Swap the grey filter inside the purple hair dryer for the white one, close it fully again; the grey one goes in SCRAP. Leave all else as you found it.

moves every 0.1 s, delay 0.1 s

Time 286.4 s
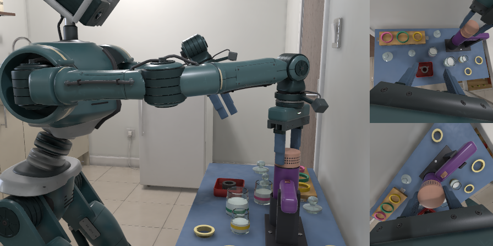C511 R561572475501600500418501443056e490522450 L533553528545587478455500410063e512531610

R500502500500552501500
R500502500500552501500
R500502500500552501500
R500502500500550501500
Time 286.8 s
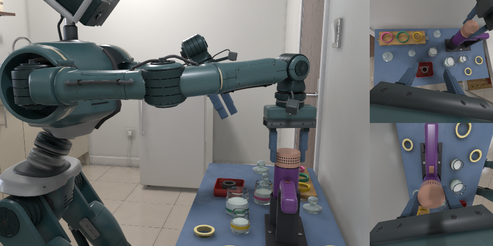C511 R561572475500600500401500516056e490522451 L533553528545587478455500410063e512531610

R500502500500543501500
R499502500500534500500
R499502500501519500500
R500502500501507501500
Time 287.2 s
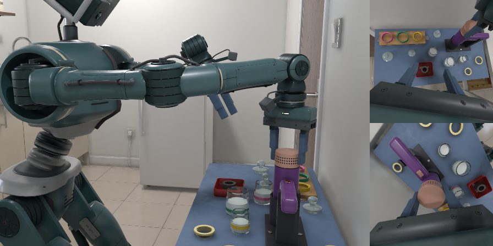C511 R561572475501600499426501567056e490522450 L533553528545587478455500410063e512531610

hold
hold
R499502500500500500512
hold
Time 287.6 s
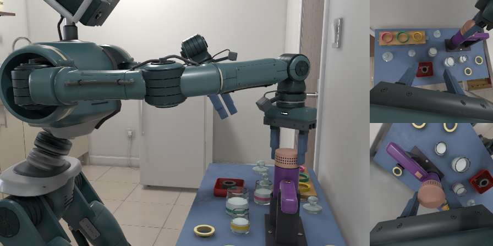C511 R561572475500600499428501569056e490522450 L533553528545587478455500410063e512531610

R500502500
R500502500501500501500
R500500501501498501500
R500499500500486500500
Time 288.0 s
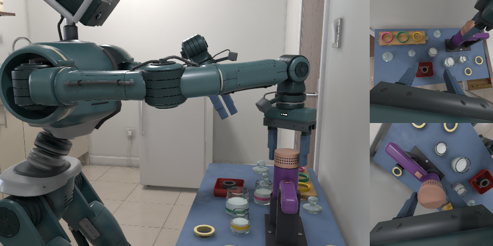C511 R561572475500600500427500569068e491523451 L533553528545587478455500410063e512531610

R500499500500472500500
R500500500500460500500
R500500500500451500500
R500500500500446499500
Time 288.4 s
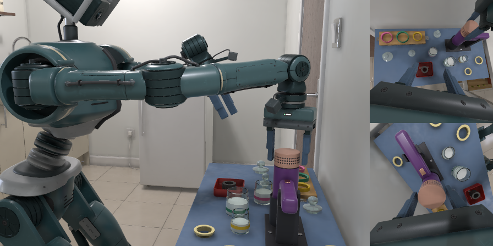C511 R561572475500600500404500529068e491522451 L533553528545587478455500410063e512531610

R500500500500445499500
R500500500500445500500
R500499500500446500500
R500499500500445500500
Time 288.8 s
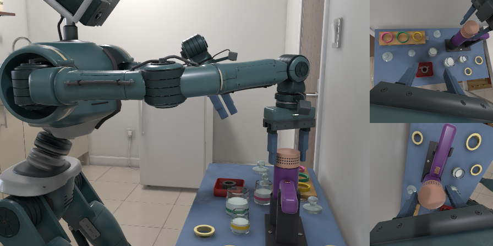C511 R561572475500600500414500449068e490522451 L533553528545587478455500410063e512531610

R500500500500446500500
R500500500500446500500
R500500500500446499500
R500500500500445499500
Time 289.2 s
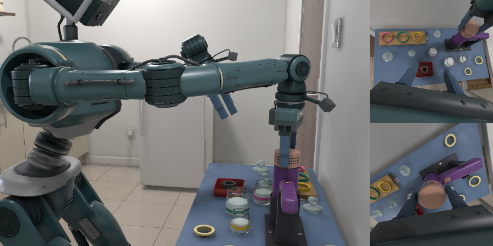C511 R561572475500600500478500403068e490522450 L533553528545587478455500410063e512531610

R500500500500445500500
R500500500500445500500
R500499500500446500500
R500499500500446500500
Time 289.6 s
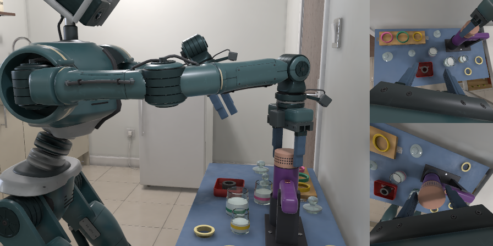C511 R561572475500600500556500417068e490522451 L533553528545587478455500410063e512531610

R500500500500446499500
R500500500500446499500
R500500500500447500500
R501500500500455500500
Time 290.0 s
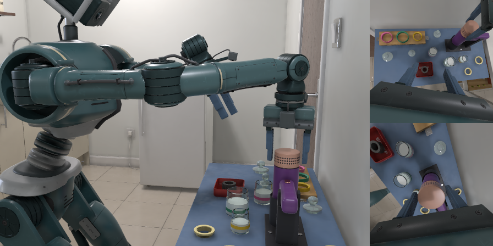C511 R560572475500600500599500484068e490522450 L533553528545587478455500410063e512531610

R500500500500465500500
R500500500500481500500
R500500500500494500500
hold
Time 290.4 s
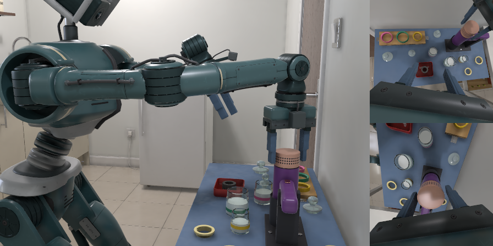C511 R561572475500600500596500526068e490522450 L533553528545587478455500410063e512531610

hold
R500500500500500500460
R500500500500500500460
R500500500500500500460
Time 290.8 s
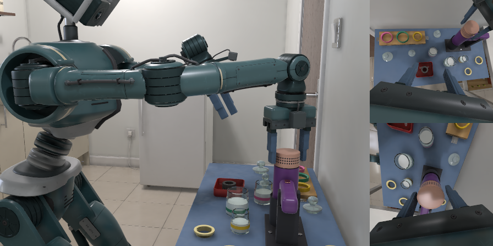C511 R561572475500600500596500527061e490522450 L533553528545587478455500410063e512531610

R500500500500500500460
R500500500500500500490
R500500500500500500490
R500500500500507500490
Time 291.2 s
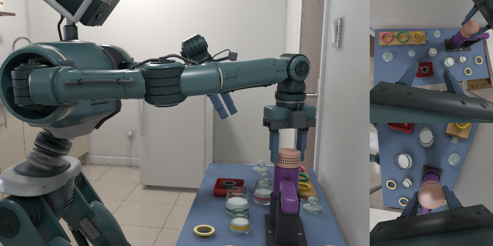C511 R561572475500600500596500527057e490522450 L533553528545587478455500410063e512531610

R500500500500519500500
R500500500500532500500
R500500500500544500500
R500500500500549501500
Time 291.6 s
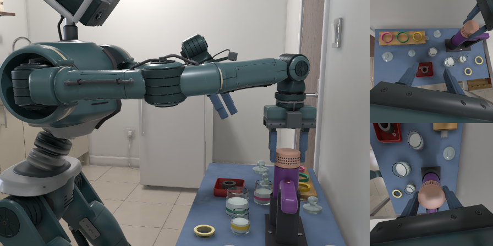C511 R561572475500600500598500482057e490522450 L533553528545587478455500410063e512531610

R500500500500551501500
R500500500500552500500
R499500500500551500500
R500500500501551500500
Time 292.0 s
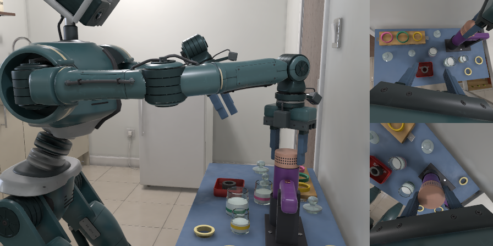C511 R561572475500600499559499419057e490522450 L533553528545587478455500410063e512531610

R500500500501552500500
R500500501501552500500
R500500501501551500500
R500500501501551500500
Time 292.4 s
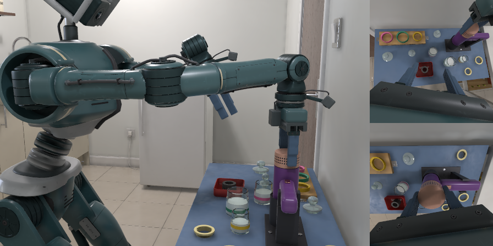C511 R561572475500600499485499401057e490522451 L533553528545587478455500410063e512531610

R500500501501551500500
R500500501501551500500
R500500501501551500500
R500500501501551500500
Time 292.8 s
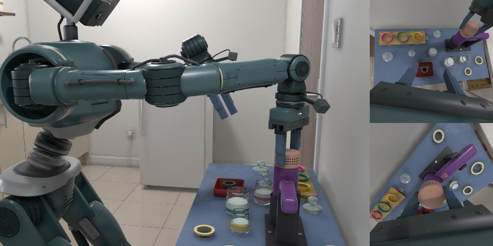C511 R561572475500600499420499439057e491522451 L533553528545587478455500410063e512531610

R500500500501551499500
R500500500501551499500
R501500500501551500500
R501500501500547500500
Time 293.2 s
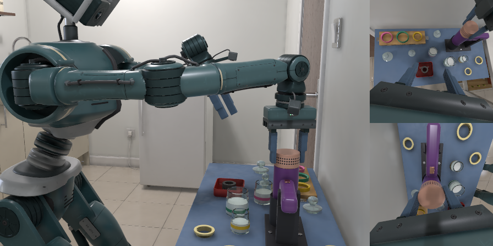C511 R560572475499600500401499512057e491522451 L533553528545587478455500410063e512531610

R501500501500540499500
R501500500500531499500
R501500500500524499500
R501500500500519499500
